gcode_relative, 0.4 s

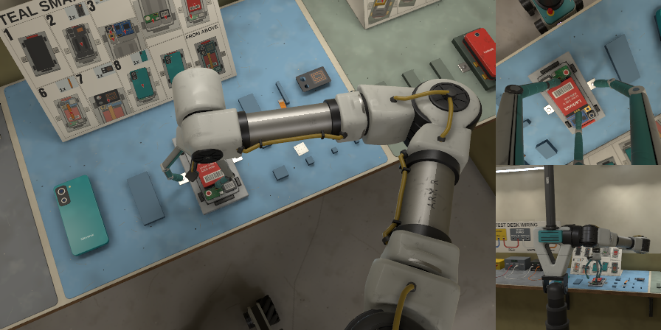R 480 -129 36, 0 10 -99, 87 48 5, 80, tips 0 -48 200, 37 21 199, -42 25 199. Base. Camera 115 -80 993, 33 -14 -93, -42 -91 -1

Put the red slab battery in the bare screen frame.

G91 G1 X-0.3 Y-3.0 Z3.6 A13.5 B-0.2 C0.1 S65.7
